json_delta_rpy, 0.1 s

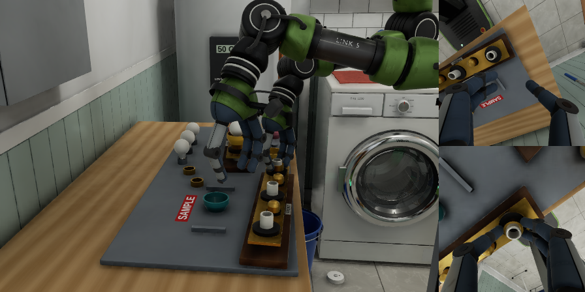R 366 -28 80, 0 -1 -100, -58 -81 0, 27, tips 0 -22 145, 12 22 146, -12 23 146. L 437 285 191, 0 0 -100, 57 82 0, 46, tips 0 32 145, 12 -31 146, -12 -31 146. Base. Camera 373 971 470, 12 -94 -33, -99 -13 -1

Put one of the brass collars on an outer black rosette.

{"right": {"position": {"x": 0.1, "y": 0.2, "z": 6.9}, "grip": 0.27, "thumb": {"thumb_x": 0.0, "thumb_y": -1.6, "thumb_z": 0.1}, "index": {"index_x": 0.0, "index_y": 2.6, "index_z": 0.1}, "middle": {"middle_x": 0.0, "middle_y": 1.7, "middle_z": 0.1}}}
